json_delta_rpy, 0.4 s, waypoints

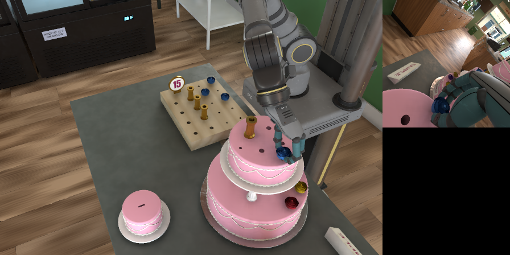R 367 356 1038, 1 0 -100, -4 100 0, 23, tips 13 22 104, 20 57 105, 5 58 104. Base. Camera 733 697 1571, -29 -65 -70, -91 42 -2

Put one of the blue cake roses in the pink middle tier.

{"arm": {"position": {"x": 0.6, "y": -0.4, "z": -13.4}, "rotation": {"roll": -0.1, "pitch": 0.0, "yaw": 0.0}, "grip": 0.11, "thumb": {"thumb_x": 1.6, "thumb_y": 18.9, "thumb_z": -6.0}, "index": {"index_x": -1.8, "index_y": -10.1, "index_z": -2.8}, "middle": {"middle_x": 0.0, "middle_y": -7.3, "middle_z": -2.7}}}
